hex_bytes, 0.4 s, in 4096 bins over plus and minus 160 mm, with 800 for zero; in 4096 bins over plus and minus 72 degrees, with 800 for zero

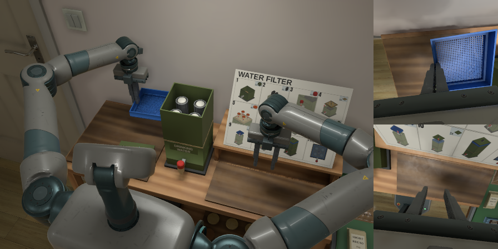R 225 999 762, 0 100 0, 96 0 -29, 46. L -257 1021 1130, 0 100 0, 97 0 -24, 3. Base. Camera 1175, -3 72 69, 100 4 0

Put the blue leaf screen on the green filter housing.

800800800800800800A337FD804326800800800FFF800800800
